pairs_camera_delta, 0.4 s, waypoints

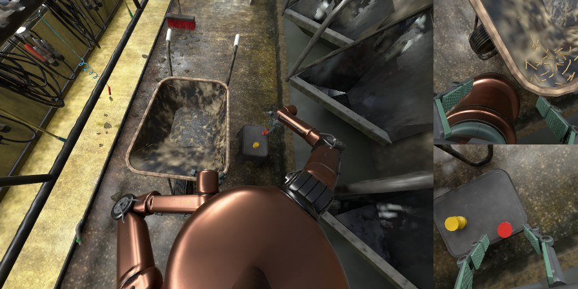R 425 -128 1186, -16 31 94, 29 -89 35, 84. L -32 223 743, 0 36 93, 78 -58 23, 138. Camera 1369, 0 -36 -93

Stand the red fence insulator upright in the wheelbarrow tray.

R: position x=-4 y=+10 z=+26 rotation rx=+0.5 ry=-0.5 rz=+0.2 | L: position x=+0 y=+0 z=+1
